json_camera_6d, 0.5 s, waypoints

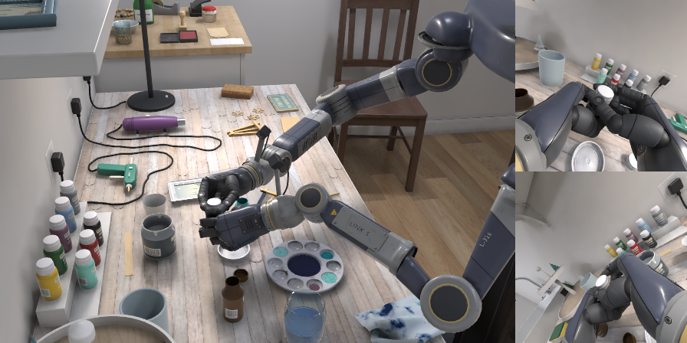R -87 78 1034, -5 61 -79, -100 -8 1, 2, tips 16 35 122, 16 58 124, 6 47 63, -10 41 57, -22 41 52. L -103 111 1087, -62 14 77, 71 -30 63, 0, tips 14 -38 121, 23 -52 123, 6 -53 122, -10 -45 58, -22 -42 51. Camera 768, 2 -85 -53
{"right": {"position": [-0.087, 0.078, 1.034], "rotation": [0.062, -0.791, -0.609, -0.997, -0.082, 0.005], "gripper": 0.002, "thumb": [0.016, 0.035, 0.122], "index": [0.016, 0.058, 0.124], "middle": [0.006, 0.047, 0.063], "ring": [-0.010, 0.041, 0.057], "little": [-0.022, 0.041, 0.052]}, "left": {"position": [-0.103, 0.111, 1.087], "rotation": [-0.319, -0.944, -0.085, 0.713, -0.298, 0.634], "gripper": 0.000, "thumb": [0.014, -0.038, 0.121], "index": [0.023, -0.052, 0.123], "middle": [0.006, -0.053, 0.122], "ring": [-0.010, -0.045, 0.058], "little": [-0.022, -0.042, 0.051]}}

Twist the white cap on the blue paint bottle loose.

{"right": {"position": [-0.087, 0.078, 1.033], "rotation": [0.071, -0.791, -0.607, -0.997, -0.058, -0.041], "gripper": 0.000, "thumb": [0.022, 0.080, 0.093], "index": [0.027, 0.013, 0.091], "middle": [0.006, 0.045, 0.063], "ring": [-0.011, 0.042, 0.056], "little": [-0.021, 0.041, 0.052]}, "left": {"position": [-0.103, 0.112, 1.086], "rotation": [-0.306, -0.949, -0.077, 0.749, -0.289, 0.596], "gripper": 0.000, "thumb": [0.018, -0.076, 0.099], "index": [0.019, -0.033, 0.113], "middle": [0.004, -0.034, 0.107], "ring": [-0.010, -0.044, 0.058], "little": [-0.021, -0.042, 0.051]}}
